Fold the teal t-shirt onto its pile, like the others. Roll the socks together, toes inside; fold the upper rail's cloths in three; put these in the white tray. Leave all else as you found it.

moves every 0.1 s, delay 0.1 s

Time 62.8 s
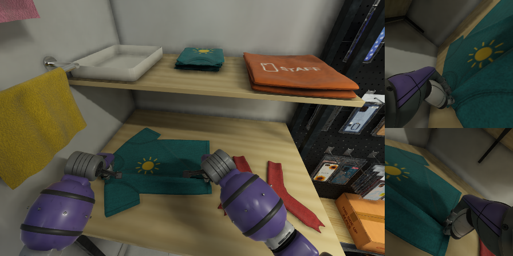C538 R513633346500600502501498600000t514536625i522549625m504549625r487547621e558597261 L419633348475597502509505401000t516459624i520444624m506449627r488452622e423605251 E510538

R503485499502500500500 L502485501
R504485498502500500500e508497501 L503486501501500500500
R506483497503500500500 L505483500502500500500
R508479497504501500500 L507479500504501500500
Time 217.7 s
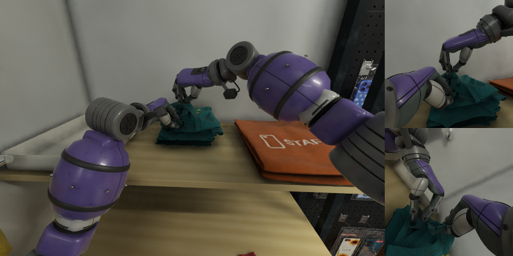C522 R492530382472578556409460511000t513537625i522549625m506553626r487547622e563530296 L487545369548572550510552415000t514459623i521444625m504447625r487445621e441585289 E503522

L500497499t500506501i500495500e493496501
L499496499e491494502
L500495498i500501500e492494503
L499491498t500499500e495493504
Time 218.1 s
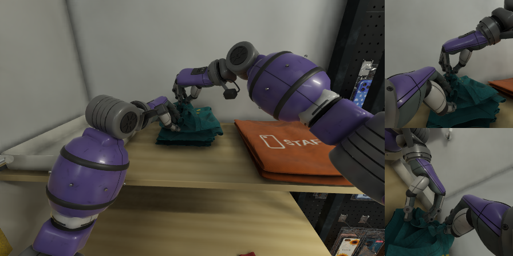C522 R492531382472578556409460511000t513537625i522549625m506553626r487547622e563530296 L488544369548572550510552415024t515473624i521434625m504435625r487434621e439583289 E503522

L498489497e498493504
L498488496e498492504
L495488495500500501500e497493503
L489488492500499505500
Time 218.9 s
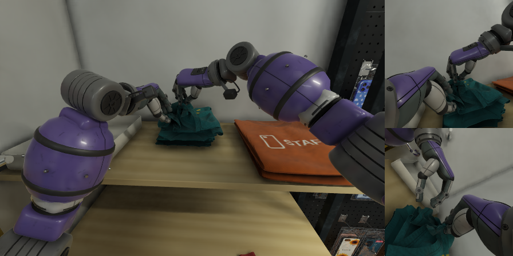C522 R492531382472578556409460511000t513537625i522549625m506553626r487547622e563530296 L480535363538578551505553415022t515472624i521435625m504435625r487434621e432575293 E503522

L474497486500497513500
L474502487500497512500
L474507489501497511500
L479508492501498508500
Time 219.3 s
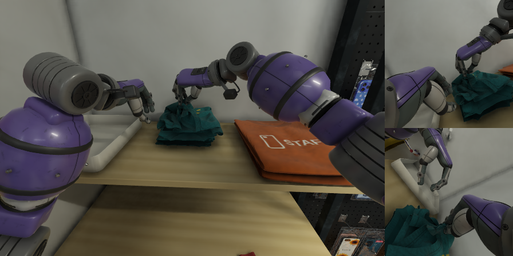C522 R492531382472578556409460511000t513537625i522549625m506553626r487547622e563530296 L467535357518583553498554416022t515472624i521435625m504435625r487434621e422572290 E503522

L484505494500499506500
L492503496500499503500
hold
hold
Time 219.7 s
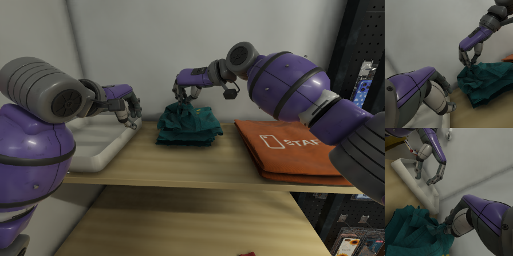C522 R492531382472578556409460511000t513537625i522549625m506553626r487547622e563530296 L461537354511584554496554416022t515472624i521435625m504435625r487434621e419572289 E503522

hold
hold
hold
hold
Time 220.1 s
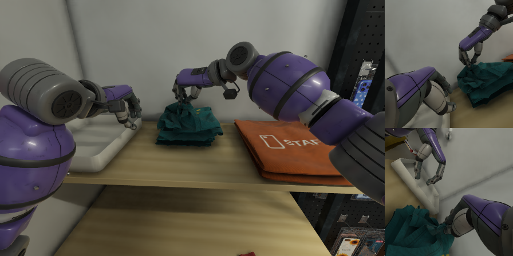C522 R492531382472578556409460511000t513537625i522549625m506553626r487547622e563530296 L461537354511584554496555416022t515472624i521435625m504435625r487434621e419572288 E503522

hold
hold
hold
hold
Le504502501
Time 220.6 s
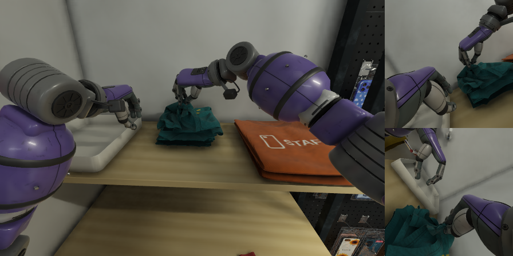C522 R492531382472578556409460511000t513537625i522549625m506553626r487547622e563530296 L461537354511584554496555416022t515472624i521435625m504435625r487434621e419572288 E503522

Le516508503
Le527513505
L500500500e532514506
Le532512505
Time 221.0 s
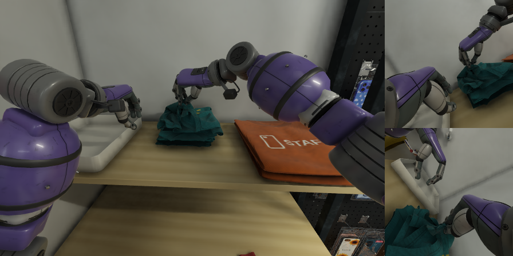C522 R492531382472578556409460511000t513537625i522549625m506553626r487547622e563530296 L461537354512583554496555416022t515472624i521435625m504435625r487434621e425576290 E503522

Le528508504
L500500500
hold
hold
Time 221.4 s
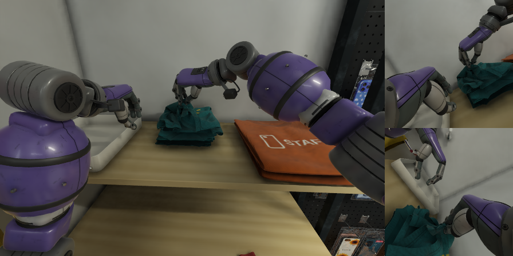C522 R492531382472578556409460511000t513537625i522549625m506553626r487547622e563530296 L461536354512584554496554416022t515472624i521435625m504435625r487434621e435579291 E503522

hold
hold
hold
hold
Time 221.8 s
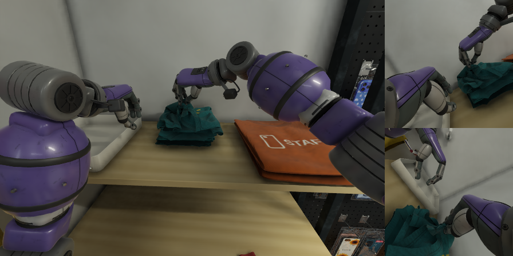C522 R492531382472578556409460511000t513537625i522549625m506553626r487547622e563530296 L461536354511584554496554416022t515472624i521435625m504435625r487434621e435579291 E503522

hold
R496500499499501497500
R491501497498502495500
R485501494497503492500
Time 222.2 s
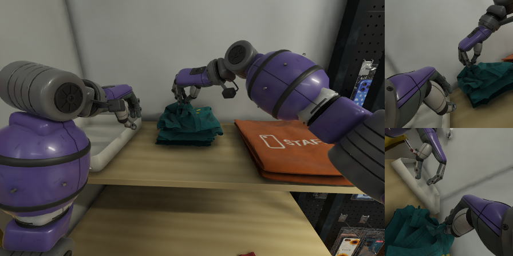C522 R491531381475579556408462512000t513537625i522549625m506553626r487547622e562529296 L461536354511584554496555416022t515472624i521435625m504435625r487434621e435579291 E503522

R481503493496504489500
R479502493495505488500
R480504493495505488500
R483505494496505489500
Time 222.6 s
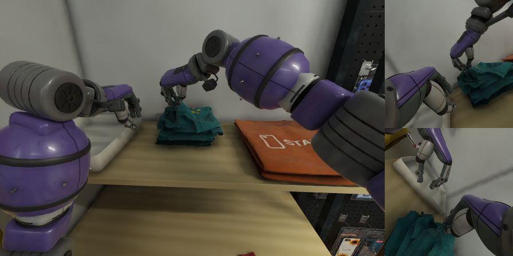C522 R484532378490585552405477520000t513537625i522549625m506553626r487547622e554523296 L461536354511583554496555416022t515472624i521435625m504435625r487434621e435579291 E503522

R483507494496505489500
R484509495496505489500
R484511495496504490500e469488495
R487511496497503492500
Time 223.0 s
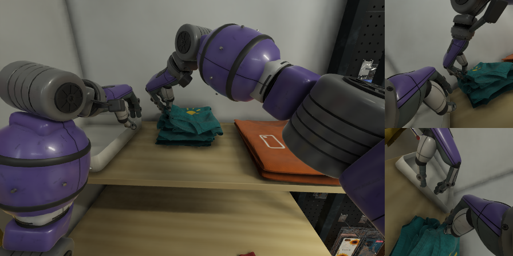C522 R477536376509588546404496528000t513537625i522549625m506553626r487547622e539517294 L461536354511584554496554416022t515472624i521435625m504435625r487434621e435579291 E503522

R492511497499502495500
R495513498
R498513499
R499511499
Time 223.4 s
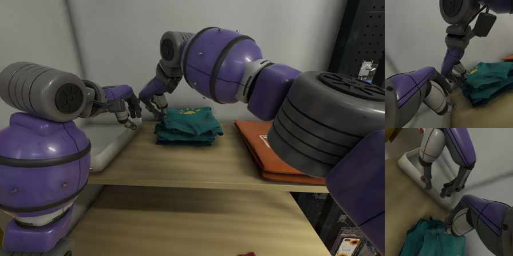C522 R474541375514588545405500530000t513537625i522549625m506553626r487547622e536517294 L461537354511584554496554416022t515472624i521435625m504435625r487434621e435579291 E503522

R499508500
hold
hold
hold
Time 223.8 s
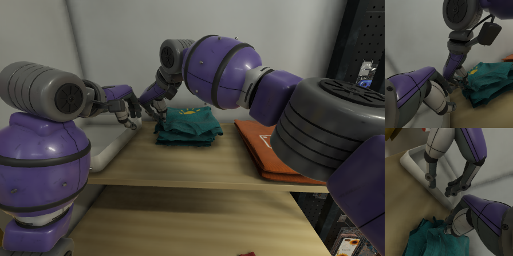C522 R474543375514588545405500530000t513537625i522549625m506553626r487547622e538518295 L461537354511583554496555416022t515472624i521435625m504435625r487434621e435579291 E503522

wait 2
R502501500
R504501500
R505501500
R505501499
R505501499
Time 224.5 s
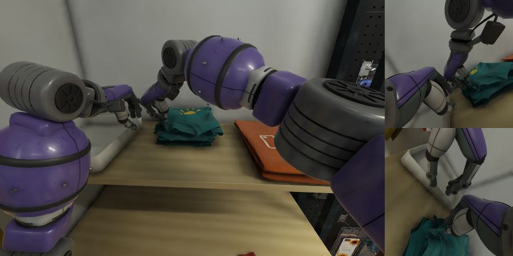C522 R475544375514588545405500530000t513537625i522549625m506553626r487547622e539519295 L461537354511584554496555416022t515472624i521435625m504435625r487434621e435579291 E503522

R505501500
hold
R501500500
hold
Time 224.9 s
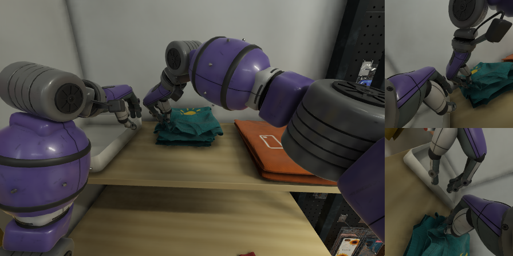C522 R477544375514588545405500530000t513537625i522549625m506553626r487547622e542519295 L461537354511584554496555416022t515472624i521435625m504435625r487434621e435579291 E503522

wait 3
R500499500
R500498500t505530487i497485493m498492495r500503500
R500498500t503512495i498500499m498502498r499510501
R499498500t502494499i499513500m498511500r499518500
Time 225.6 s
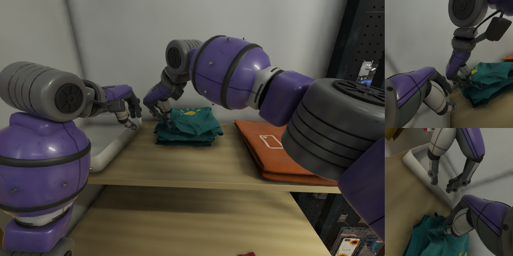C522 R477543375514588545405500530000t512538625i522550626m505553626r487548622e542519295 L461537354511584554496555416022t515472624i521435625m504435625r487434621e435579291 E503522

R498497500t503489500i499516500m500511500r500514500
R498496500t503486500i500516499m500512499r501507499
R499495500t501492500i500508499m500505499r501505499
R500494499t500498500i500502500m500502500
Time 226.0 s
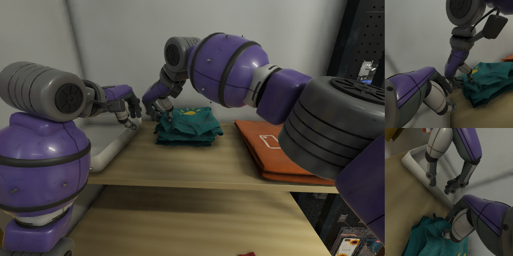C522 R477542375514588545405500530024t515528624i521567625m504566625r487564622e540518295 L461537354511584554496555416022t515472624i521435625m504435625r487434621e435579291 E503522

R500491499r500503500
R500488499i500499500
R501487498i500499500
R502488497500501500500
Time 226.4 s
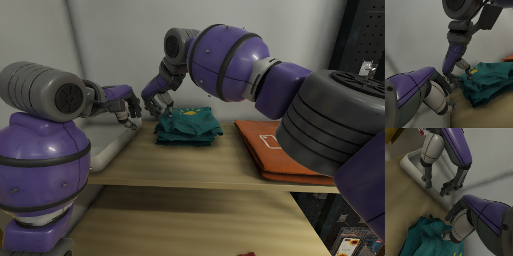C522 R477538374514588545405500530025t515527624i521567625m504567625r488567621e539516294 L461537354511584554496555416022t515472624i521435625m504435625r487434621e435579291 E503522

R506487497500503502500
R511487497500505505500
R518487496501507509500e534493500
R522487494501509511500
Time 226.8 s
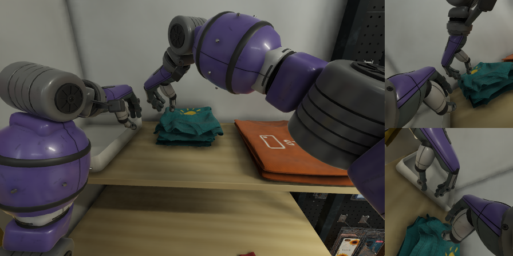C522 R480533373512589544406495535024t515527624i521567625m504567625r488567621e543514294 L461537354512583554496555416022t515472624i521435625m504435625r487434621e435579291 E503522

R525488493501511512500
R526488493501511512500
R526490493501511512500
R527490493501511512500
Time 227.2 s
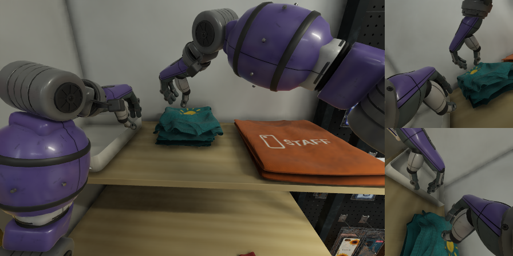C522 R490527370504589545415479548024t515527624i521567625m504567625r488567621e560512292 L461536354512583554496555416022t515472624i521435625m504435625r487434621e435579291 E503522

R528491492500511512500
R530493492500512512500
R532495493500512511500e534501486
R535498493499513510500e534500483
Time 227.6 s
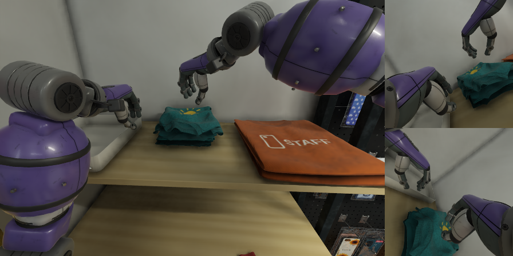C522 R502524367496589546429465561024t515527624i521567625m504567625r488567621e576513288 L461536354512583554496555416022t515472624i521435625m504435625r487434621e435579291 E503522

R535499492499513510500
R536499492499513511500
R535499492499512510500
R536499493499513510500
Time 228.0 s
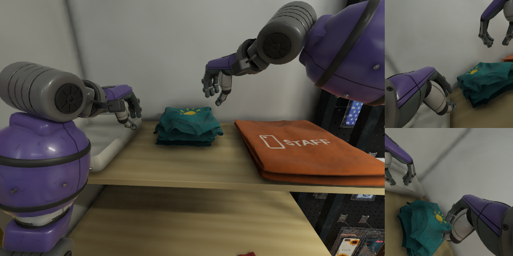C522 R518523363490588546450455574024t515527624i521567625m504567625r488567621e592515280 L461537354512584554496555416022t515472624i521435625m504435625r487434621e435579291 E503522

R535499493499513510500
R534499493499512510500
R528499494499510508500e518503484
R521500495499508506500
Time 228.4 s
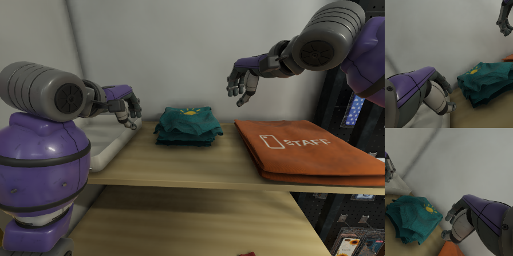C522 R531523361486587547468451581024t515527624i521567625m504567625r488567621e600518275 L461537354512583554496555416022t515472624i521435625m504435625r487434621e435579291 E503522

R510500497
hold
R500500501500500500500
hold
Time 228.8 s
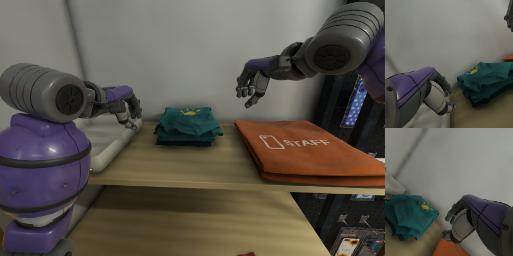C522 R534523360485587548474450583024t515527624i521567625m504567625r488567621e603519271 L461537355511584554496554416022t515472624i521435625m504435625r487434621e435579291 E503522

Rt500497500i500503500m500503500r500503500 L500500501
R498505504500503501500t500491500i500508500m500508500r500509500 L501502506499500501500
R496511509500506503500t500490500i500510500m500510500r500510500 L502504512497500501500
R494518514501509505500 L503507520495499502500
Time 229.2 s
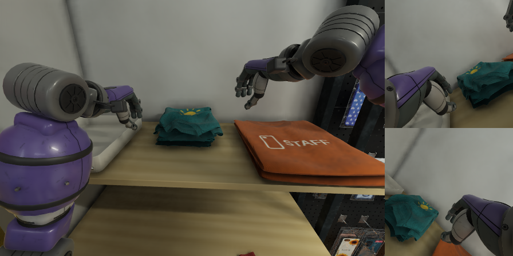C522 R534525361485587548477450584035t515522625i521572625m504572625r488573622e603519272 L461537356511584553496554416022t515472624i521435625m504435625r487434621e435579291 E503522

R492523518501511507500t500496500 L504509525494499503500
R492526520501512508500 L504509528493499503500
R492525520501512507500 L504510527494499502500
R493524515501509505500 L503511521496499501500
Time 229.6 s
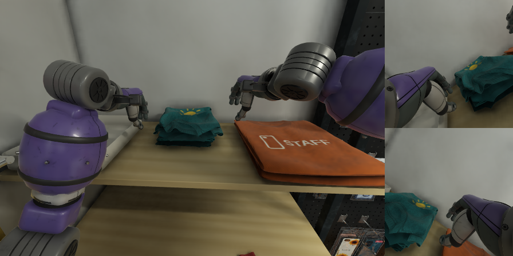C522 R530535370485584552498447585046t515516624i521577625m504577625r488578622e597525279 L463542368507590544495544410022t515472624i521435625m504435625r487434621e437574294 E503522

R495524511500506503500e492509509 L503513515498499501500
R497522507e496507505 L503515509
R498521505 L504515507
R495516503 L505512505
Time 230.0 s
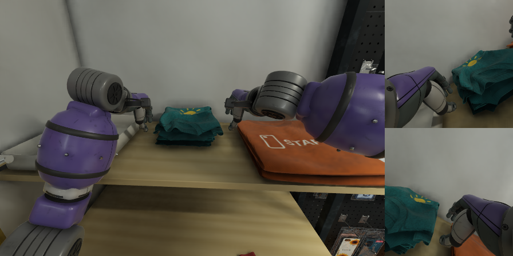C522 R529543373485584552504448585046t515516625i521577625m504577625r488578622e595527281 L464547372505591542495542409022t515472624i521435625m504435625r487434621e438574294 E503522

R491511502 L507508503
R489505502 L507505501
R489501501 L507501500
R489499501 L508499500
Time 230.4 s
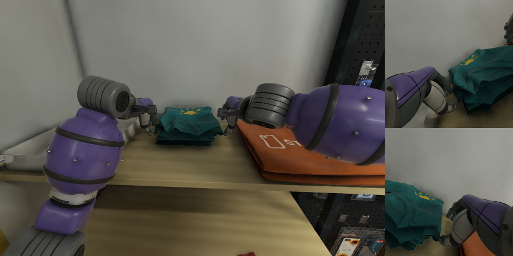C522 R526547374485584553504448585046t515516625i521577625m504577625r488578622e593530283 L467550373505590542496542410022t515472624i521435625m504435625r487434621e440577293 E503522

R488499500 L508499499e499497501
R489499500 L507500499e495496501
R489499500 L507500500e495496501
R491500501 L506500500
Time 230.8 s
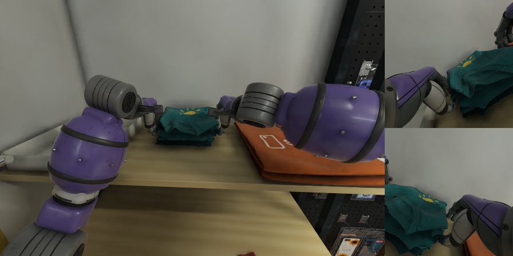C522 R521547374486584553504447585046t514516624i521577625m504577625r488578622e590529285 L470549373505590542496543410022t515472624i521435625m504435625r487434621e439576294 E503522

R493500501 L505500500
R494500500t505500500
Rt507500500 Lt504500500
Rt509500500 Lt506500500
